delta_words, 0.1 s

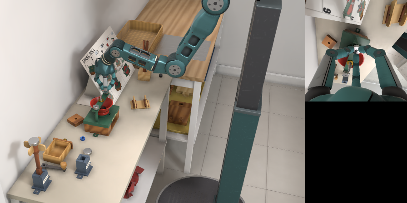R -184 1060 1576, 0 100 0, 91 0 -42, 14, tips 0 -15 152, 13 8 153, -14 8 152. Base. Camera 1229, 2 58 81, 100 -4 0

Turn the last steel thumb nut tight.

R down 7 cw 6 open 1t500499500i500500500m500500501 B500500500
